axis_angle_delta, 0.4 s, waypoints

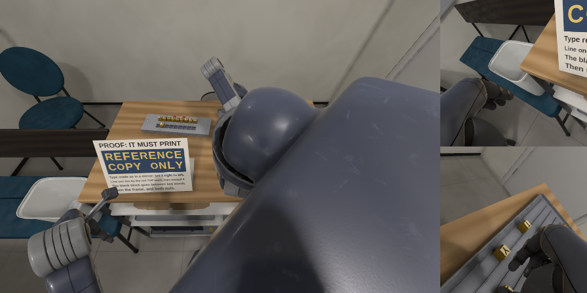R 304 -673 74, -2 4 -100, -64 -77 -1, 12, tips 15 27 124, 15 66 125, 7 44 74, -10 40 66, -21 39 59. L 428 3 97, 0 0 -100, -100 0 0, 96, tips 15 12 123, 21 -106 124, 4 -106 125, -13 -107 122, -28 -104 102. Base. Head -62 54. Camera 67 -67 639, 27 -52 -81, -88 -47 0

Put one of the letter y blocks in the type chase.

right position: -4.1 -3.1 -1.2; rotation: -0.15 -0.06 -0.99 13.5; gripper: 1.2; thumb: 0.0 -0.1 0.0; index: 0.0 0.0 0.0; middle: 0.0 0.0 0.0; little: 0.0 0.0 0.0
left rotation: -0.20 0.98 0.02 0.1
base: 0.0 0.0 0.0
head: 0.1 0.0
